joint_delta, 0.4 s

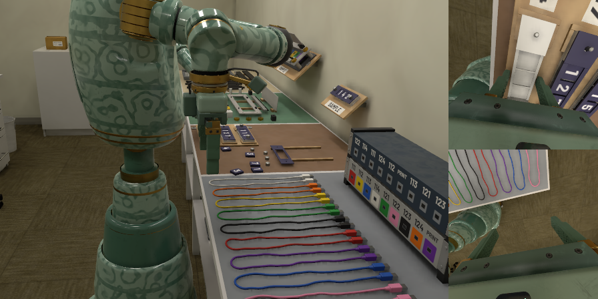R joints 83 15 89 118 56 122 6, 159 -580 289, 0 0 -100, 0 -100 0, 110. L joints 30 71 -76 112 68 -67 -22, 268 366 21, 0 1 -100, 100 -1 0, 54. Torso joints 434. Base. Camera 75 -1277 557, 15 93 -34, 99 -15 3

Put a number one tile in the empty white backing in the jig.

R500500500500500500500500 L507513504520512487506508 B500500500
